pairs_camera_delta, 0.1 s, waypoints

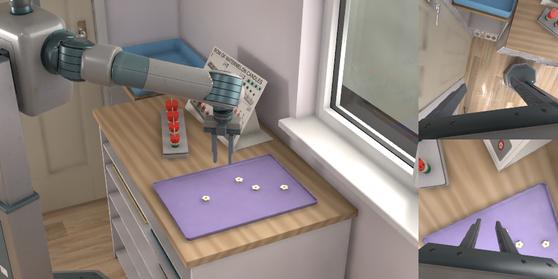R 49 71 2214, 1 86 51, 99 8 -15, 43. L -735 -513 2504, 1 87 50, 73 33 -60, 128. Base. Camera 1238, -1 -86 -50

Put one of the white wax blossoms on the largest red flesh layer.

R: position x=+38 y=+25 z=-28 rotation rx=+0.0 ry=+5.2 rz=+3.0 | L: position x=+0 y=+0 z=+0 rotation rx=+0.1 ry=+0.0 rz=+0.0 | base forward=+0 left=+1 turn_left=+0.1
